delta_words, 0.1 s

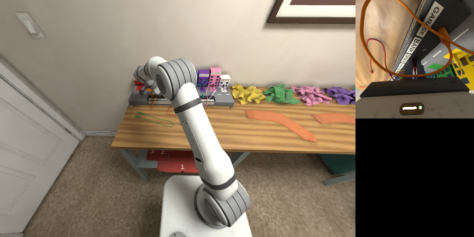R -84 514 652, 48 83 28, -48 -1 88, 10. Base. Camera 578, 0 76 65, 100 0 0

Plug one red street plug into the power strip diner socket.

R up 1 near 1 tipaway 0 close 10 B500500500
